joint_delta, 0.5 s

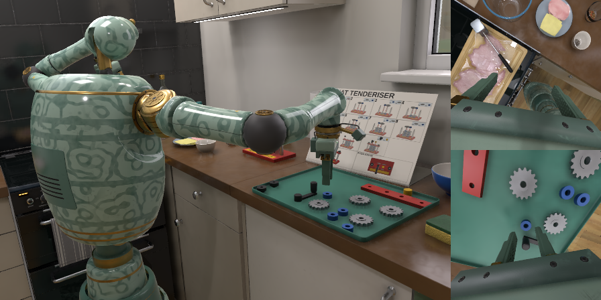R joints 131 97 -120 99 -131 114 -141, 353 -569 63, 0 0 -100, -96 -28 0, 38. L joints 165 77 -114 131 159 -127 99, 336 330 284, 29 0 -96, 0 -100 0, 110. Torso joints 319. Base. Camera -595 -989 446, 74 61 -27, 62 -78 -6

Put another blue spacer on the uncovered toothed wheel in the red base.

R482498472497527435534500 B500500500
